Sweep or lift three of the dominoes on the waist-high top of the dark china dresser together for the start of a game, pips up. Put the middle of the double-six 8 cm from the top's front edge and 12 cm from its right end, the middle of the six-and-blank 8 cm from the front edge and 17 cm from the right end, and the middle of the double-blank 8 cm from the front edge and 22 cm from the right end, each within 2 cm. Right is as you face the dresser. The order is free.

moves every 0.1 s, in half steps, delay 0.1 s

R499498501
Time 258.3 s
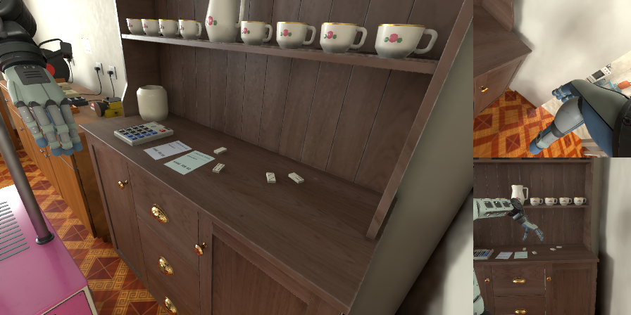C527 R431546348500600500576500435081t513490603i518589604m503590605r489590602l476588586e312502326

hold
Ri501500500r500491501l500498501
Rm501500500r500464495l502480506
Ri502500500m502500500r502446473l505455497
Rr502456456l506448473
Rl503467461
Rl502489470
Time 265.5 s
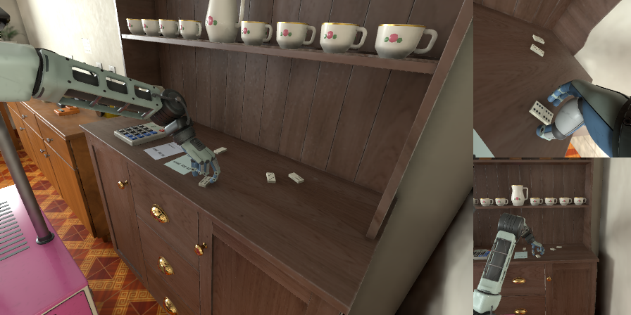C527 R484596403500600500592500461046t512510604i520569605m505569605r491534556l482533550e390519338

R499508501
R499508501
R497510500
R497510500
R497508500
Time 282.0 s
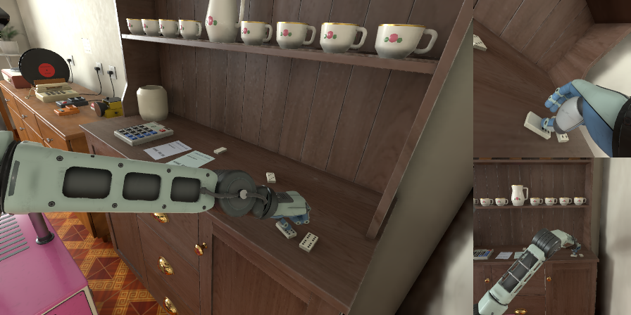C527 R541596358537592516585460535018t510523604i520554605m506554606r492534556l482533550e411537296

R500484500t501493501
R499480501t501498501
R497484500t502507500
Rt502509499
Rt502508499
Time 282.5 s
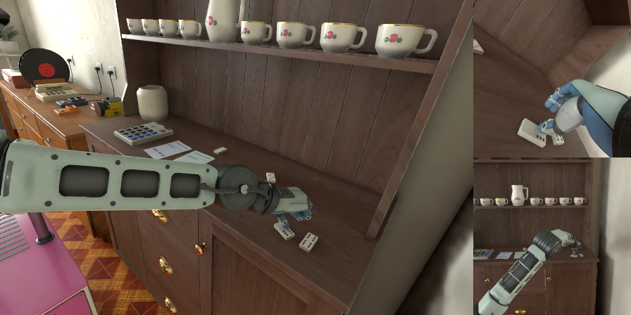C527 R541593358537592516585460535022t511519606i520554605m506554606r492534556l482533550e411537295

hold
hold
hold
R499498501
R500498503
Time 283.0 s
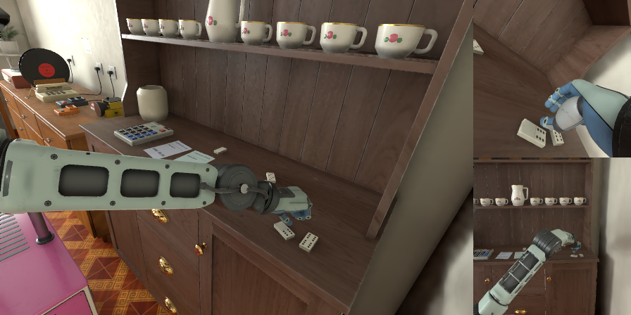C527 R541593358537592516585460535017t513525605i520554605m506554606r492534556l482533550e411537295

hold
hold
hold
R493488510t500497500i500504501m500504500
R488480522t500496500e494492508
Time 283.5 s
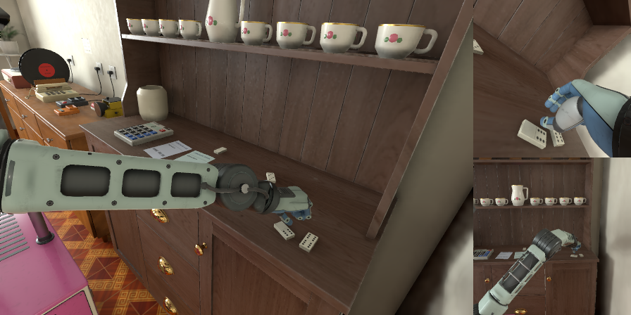C527 R542593358537592516585460535017t513525605i520554605m506554606r492534556l482533550e411537296

R477478545499498501500t500493500i500507500m500507500
R469486563499494504500t500497500i500502500m500503500
R460488583496490507500t500493500i500507500m500507500
R457492591494490508500t500498500i500502500m500502500
R456494595496488510500t500492500i500508500m500508500
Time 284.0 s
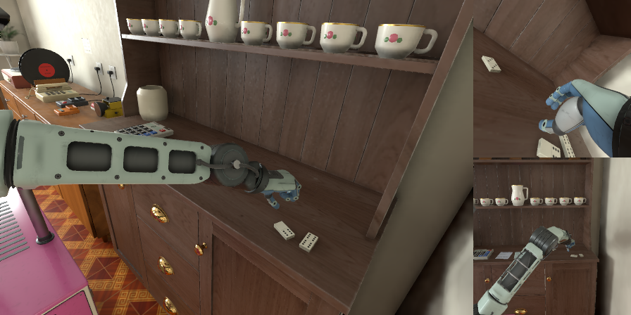C527 R535589372534593516584463539029t513518605i520560606m506561606r492534556l482533550e410534301

R456496595496486510500t500498500i500502500m500502500
R457498591494486511500t500491500i500509500m500509500e519516523
R456496595493484513500t500498500i500502500m500502500
R457500594493484513500t500490500i500509500m500509500
R456498595491484511500t500497500i500502500m500502500
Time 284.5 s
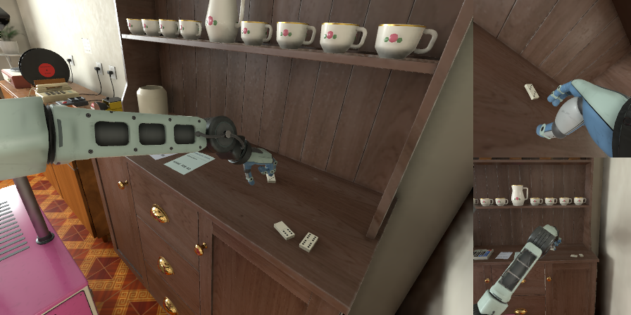C527 R522589400521597513581475552047t512510605i520569606m506569606r492534556l482533550e415537311

R454498594491484511500t500490500i500509500m500509500
R454500597491482511500t500495499i500505499m500505499
R457500594491484511500t500493499i500507499m500507499e523526553
R456500595493484510500e522528557
R456500593491486508500i500502500e517524564
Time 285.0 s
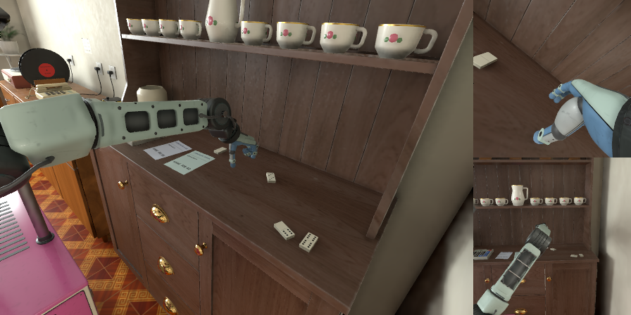C527 R511590423510599508575487565064t512501604i520578605m506578605r492534556l482533550e419542322

R454502594491486508500
R456502593493488507500
R457504585494490506500
R462506576496492504500
R471510562496494501500
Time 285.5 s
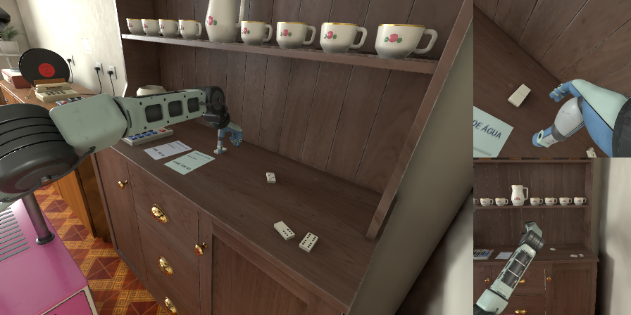C527 R500591447502600502567497574069t512498604i520580605m506580605r492534556l482533550e422548341

R479514542
R485514525
R491510511500500500500
hold
hold
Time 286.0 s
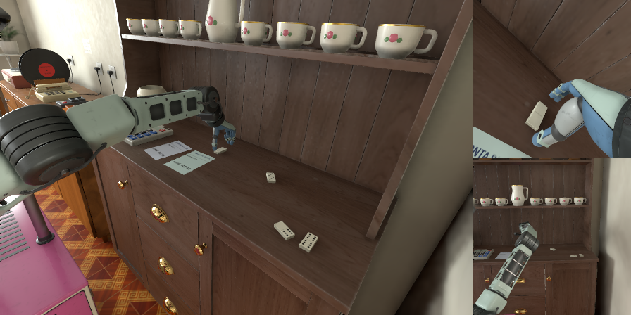C527 R495595457501600500565500576069t512498604i520580605m506580605r492534556l482533550e422550349

hold
R497496500
hold
R496496499
hold
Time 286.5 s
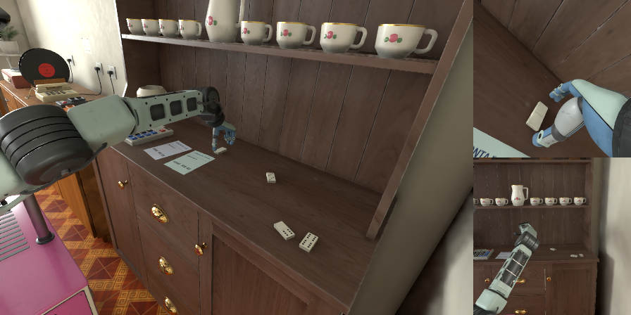C527 R495595457501600500565500576069t512498604i520580605m506580605r492534556l482533550e422550349

hold
hold
R494502500501500501500
R492510500
R492514500
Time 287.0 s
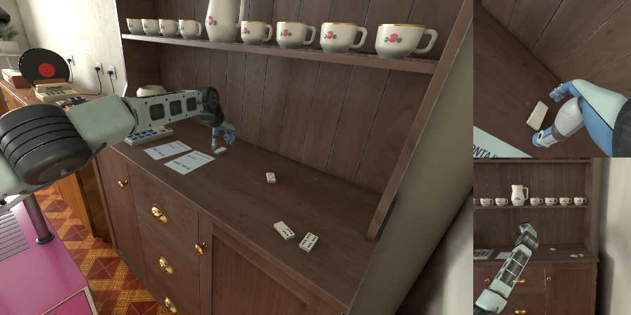C527 R495595457500600500565500576069t512498604i520580605m506580605r492534556l482533550e422550349

R494514500t500502500i500499500m500499500e506506497
R497512500t500507501i500497501m500497501r500500499l500500499e506508497
R497508500t500502500i500498500m500497500r500500499e504506499
R497504500500502500500r499500500
R497502500r500500501
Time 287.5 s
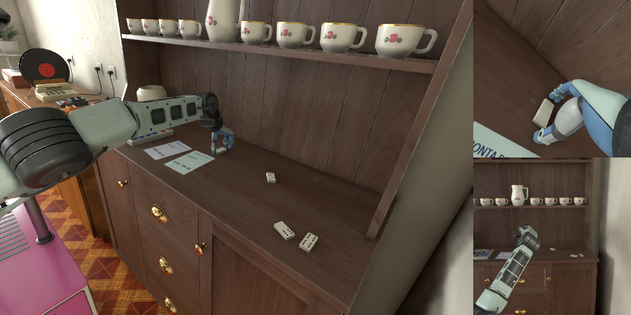C527 R494599457500600500566500576063t512502604i520578606m506578605r492534555l482533550e423551348

Rl500500501
hold
Rt500506500i500495500m500496500
Rt500513500i500488500m500488500
Ri500488500
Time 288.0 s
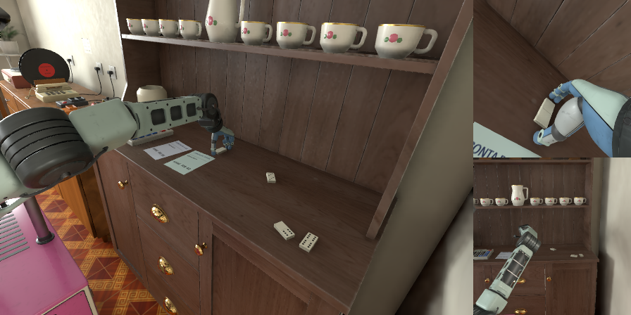C527 R494600457500600500566500575063t512502604i520577605m506577605r492534556l482533550e423551348

Rt500506500i500498500m500497500r500500499l500500499
Rt501511500i500496500m500497500r500500497l500500498
Rt501516498i499494499m500495499l501500498
Rm499493499l501500498
R497492500t501516497i499491499m499492498r500500498l501500498
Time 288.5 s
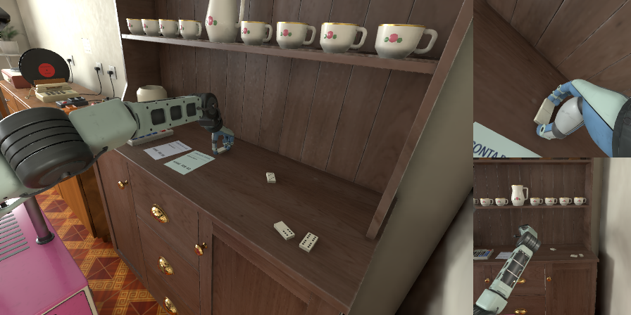C527 R494600457500600500566500575044t512512605i520568605m506569605r492534554l482533549e423551348

R497484500t501515498r500500498
R497476500m500491499r500500498l500500498
R499470499m500492499r500500498l500500498
R499472499
R497478500r500500498l500500498
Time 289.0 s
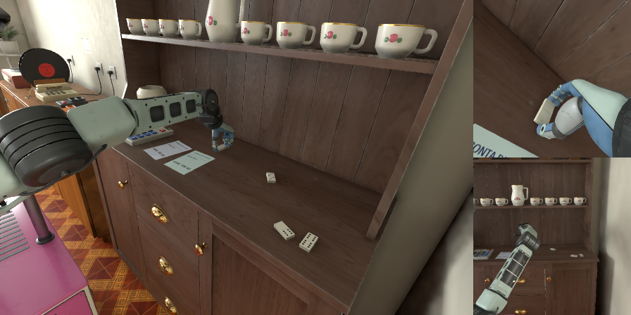C527 R494596457500600500566500575043t512512605i520568605m505568605r492534551l482533546e422550348

hold
hold
Rr500501498l500501499
hold
R497496497
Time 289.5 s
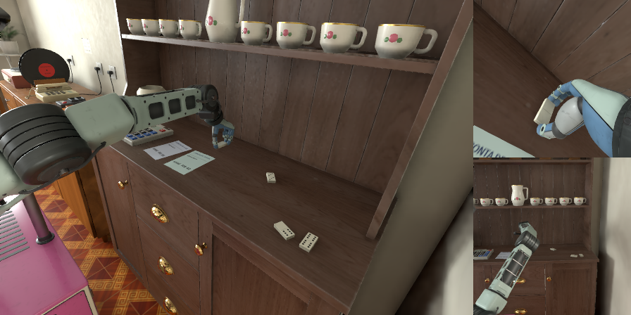C527 R494593457500600500566500575043t512512605i520568605m505568605r492534548l482534544e421550348

R503492486
R509490469
R517490445t500516497r499501499l500501499
R525490426
R531492409e510494429
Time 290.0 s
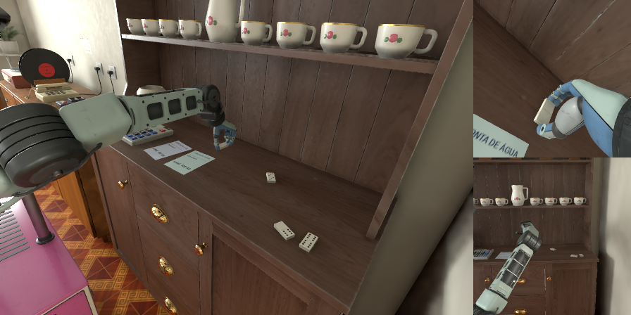C527 R497592449500600500566500575043t512512604i520568605m505568605r492535547l482535543e422547340

R533494402
R536494399500498500500
R533492402
R536494399
R534496400
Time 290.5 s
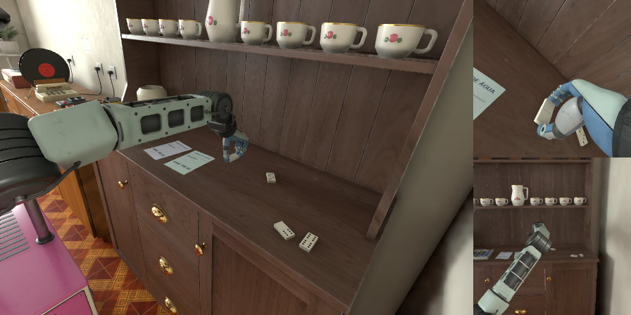C527 R507591422500600500565500576043t512512604i520567605m505568605r491535547l482535543e423546320

R534496400e504512435
R536496399
R536498399
R536500399
R534500400
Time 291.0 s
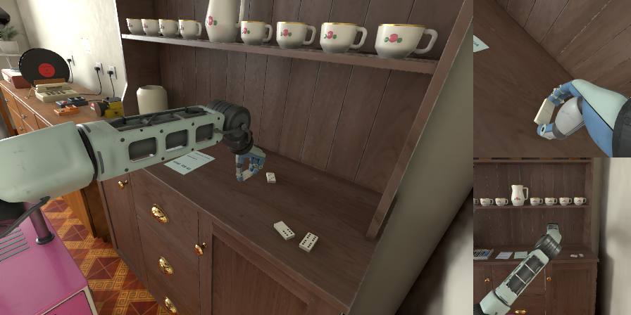C527 R517591395500600500565500576043t511512604i520567605m505568605r491535547l482535543e424549303

R534502403e505524448
R533506404499498501500
R531512411
R524518430
R518526447
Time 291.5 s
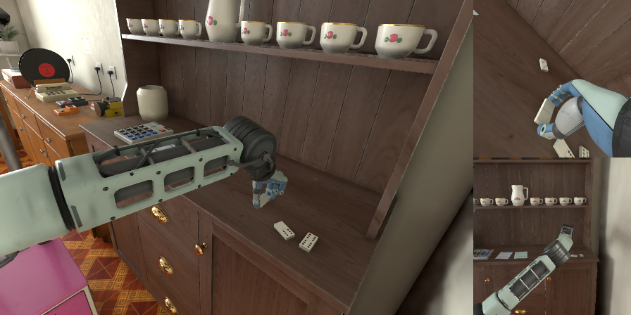C527 R527594370499600500565501576043t511512604i520567605m505568605r491535547l482535543e425555291

R509526469
R502526487
R500516497
Rt501512499i500494500m500494499r500501500
R499502501t500504500i500498500m500498500
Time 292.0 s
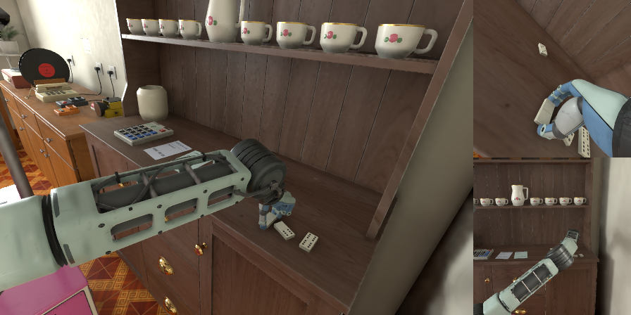C527 R529600364500600500565500576043t511512604i520567605m505568605r491535547l482535543e425558288

Rt500499500i500501500m500501500r500499500
R497502500t500498500i500503500m500503500r500499500
Rt500498500i500504500m500504500
Rt500498500i500504500m500504500
Rt500498500i499504500
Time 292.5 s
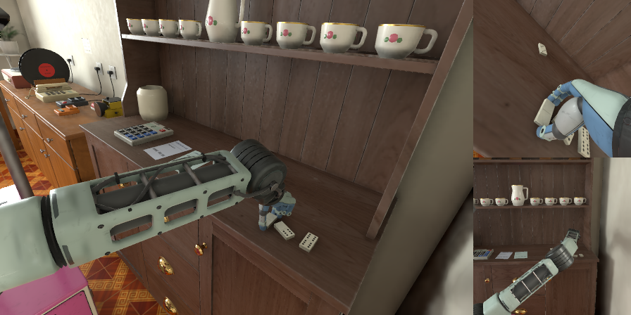C527 R529600364500600500565500576048t511509604i520569605m505570605r491535547l482535543e425558288

Ri499504500m500503501
Rt500494500i499506500m500505501r500500501l500500501
R497498503t501494500i500507500m500506501l500499503
R497494503t501495500m500507501r500499505
Rt501499500i501500500r500499504l501498504
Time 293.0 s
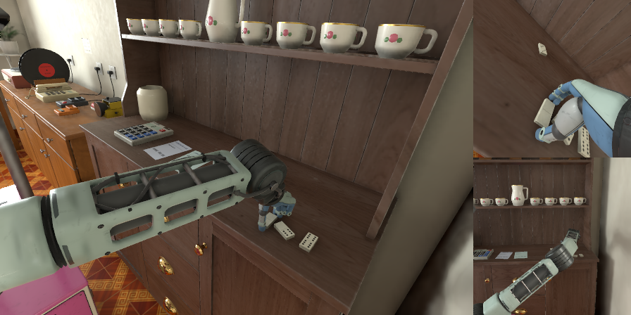C527 R529599364500600500565500576059t512504604i519576605m505574605r491535548l481535544e425557288

R499494501t501501500i501497500m500502500r500501504l500499502
Rm500497500r500500504
Rt500501500r500500504l500500501
R497496500t500499500i500501500m500498500
R497484500t500499500l501500501
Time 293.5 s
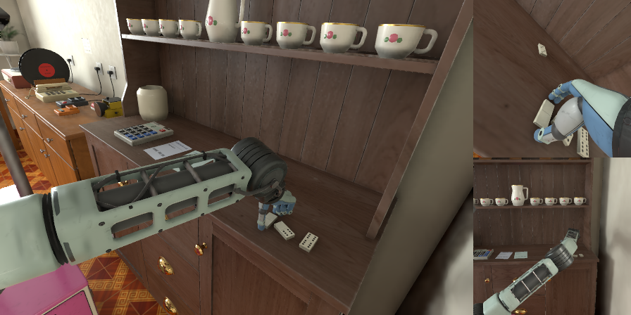C527 R529599364499600500565501576058t513504604i520574605m505575606r492534555l481533547e425557289

R497466500i500502500m500501499l501500501
R492446500t500499500l500500501e493486504
R483430497t500497500i500502500m500503500l500500501e486478503
R469420494500500497500i500502500l500500501e473466495
R459418492t500496500i500503500m500503500
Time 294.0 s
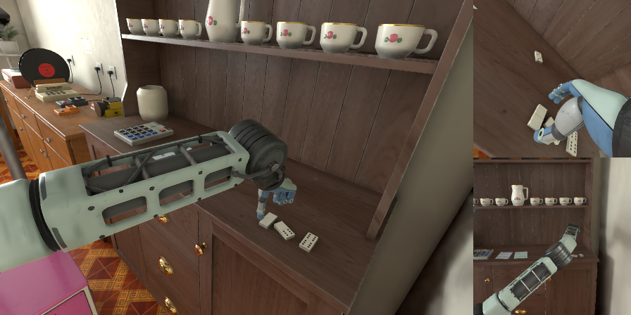C527 R528589364499600500565501576061t513502604i520576605m505576605r492534556l482533549e424554290

R455428491m500502500
R461442494i500503500m500502500l500500501
R470452495t500499500
R480462497m500501500
R489478497
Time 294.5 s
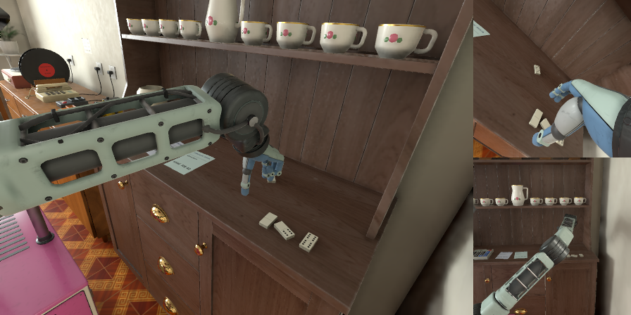C527 R518572362501600500565500576069t512498604i520580605m505580605r492534556l482533550e415544287

hold
hold
hold
hold
hold
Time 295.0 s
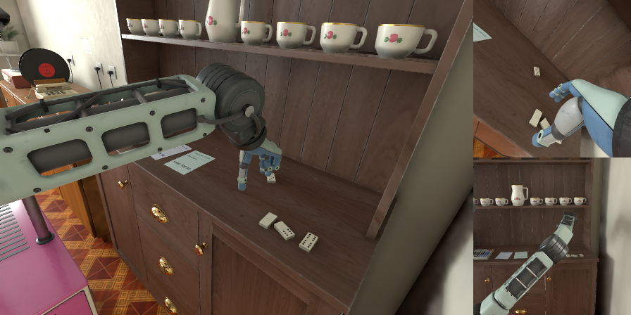C527 R517569361500600500565500576070t512498604i520581605m505580605r492534556l482533550e414543287

R500500503
hold
R499498501
hold
hold
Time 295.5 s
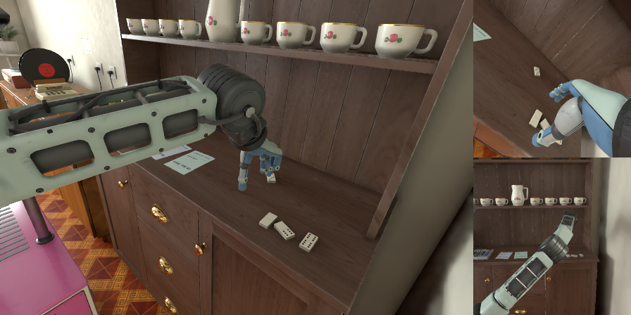C527 R517569361500600500565500576070t512498604i520581605m505580605r492534556l482533550e414543288

hold
hold
hold
hold
hold
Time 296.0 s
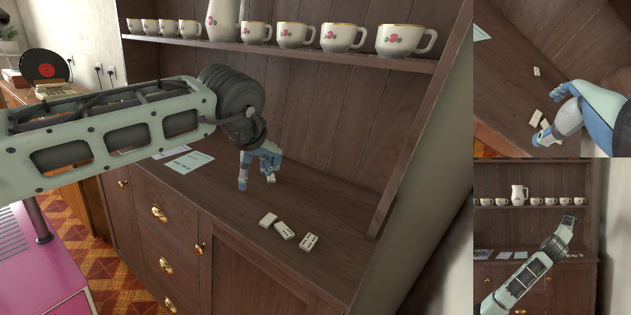C527 R517569361500600500565500576070t512498604i520581605m505580605r492534556l482533550e414543288

hold
hold
hold
hold
hold
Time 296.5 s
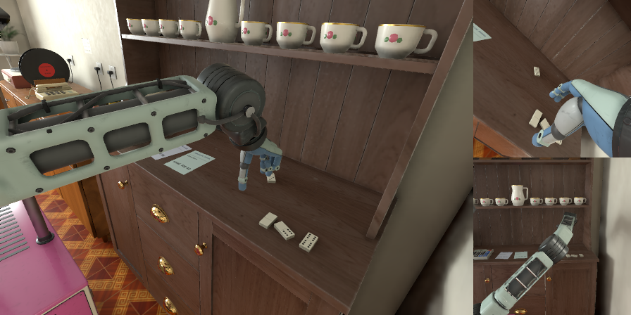C527 R517569361500600500565500576070t512498604i520581605m505580605r492534556l482533550e414543288

hold
hold
hold
hold
hold
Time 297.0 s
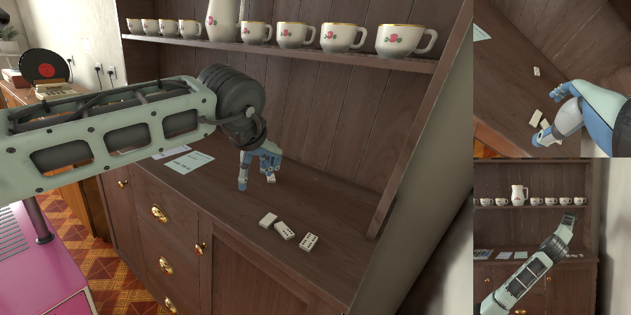C527 R517569361500600500565500576070t512498604i520581605m505580605r492534556l482533550e414543288

done
